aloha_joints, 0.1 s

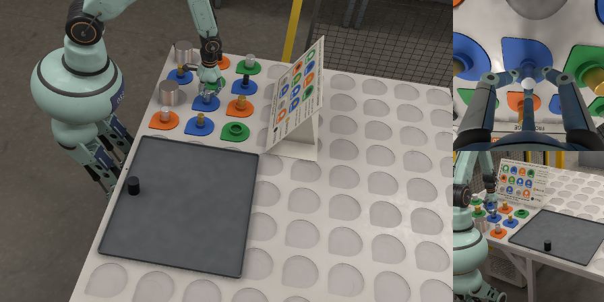R joints -15 36 119 -5 18 -46, 384 111 49, 0 1 -100, 42 91 0, 19, tips 0 -17 146, 15 9 146, -16 9 146. Torso joints 278. Base. Camera 595 -1305 1292, -5 67 -74, 98 16 7
[-0.258, 0.630, 2.079, -0.091, 0.306, -0.797, 0.13, 0.000, -0.017, 0.146, 0.015, 0.009, 0.146, -0.016, 0.009, 0.146, 0.278, 0.000, 0.000, 0.000]

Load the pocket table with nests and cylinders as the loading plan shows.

[-0.258, 0.637, 2.077, -0.093, 0.300, -0.795, 0.15, 0.000, -0.020, 0.146, 0.018, 0.010, 0.146, -0.018, 0.011, 0.146, 0.278, 0.000, 0.000, 0.000]
